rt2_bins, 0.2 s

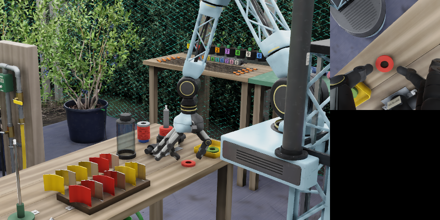R 495 54 37, -1 0 -100, 57 82 -1, 61, tips 0 -43 169, 30 122 160, 0 41 171, -30 125 157. Camera -770 1302 745, 72 -64 -28, -66 -75 0

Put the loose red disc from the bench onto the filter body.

0 128 128 114 128 128 128 151 128 128 128 128 128 128 128 128 128 128 128 128
